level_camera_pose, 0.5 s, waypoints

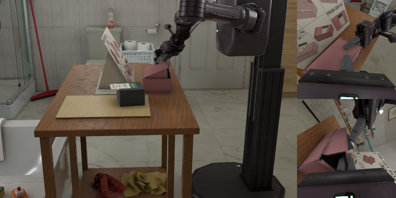R 50 455 1917, -28 15 -95, -38 -92 -3, 7. L 81 416 1870, -38 75 55, 82 0 57, 0. Base. Camera 1356, 0 32 95, 100 0 0
R513614729472515405462408497007 L520604718462575555582500557000 B500500500

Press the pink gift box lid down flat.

R513614729472514405461408498028 L520605718461575554581500558000
